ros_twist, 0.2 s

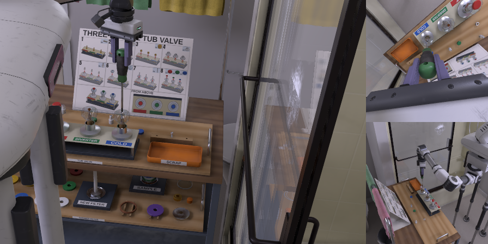R 568 -295 1167, -1 0 -100, 54 84 0, 31. Base. Camera -644 -339 1700, 85 -10 -52, -8 -99 7

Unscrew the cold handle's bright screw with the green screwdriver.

twist: {linear: {x: 0.000, y: 0.001, z: -0.003}, angular: {x: 0.00, y: 0.01, z: -1.54}}
gripper: {position: 0.021}
cmd_vel: {linear: {x: 0.000, y: 0.000}, angular: {z: 0.00}}
